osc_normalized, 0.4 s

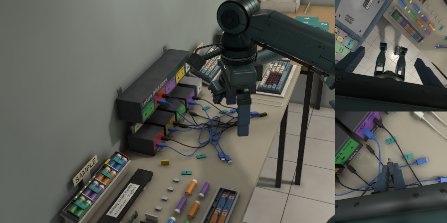R 386 -593 94, 21 -45 -86, -91 -42 0, 11. L 454 102 466, 0 0 -100, 0 -100 0, 110. Base. Camera 602 806 915, -1 -85 -52, -100 6 -7

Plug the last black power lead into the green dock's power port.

[0.443, -0.058, -0.069, 0.003, -0.004, 0.724, 1.00, 0.000, 0.000, 0.000, 0.000, 0.000, 0.000, -1.00, 0.000, 0.000, 0.000]
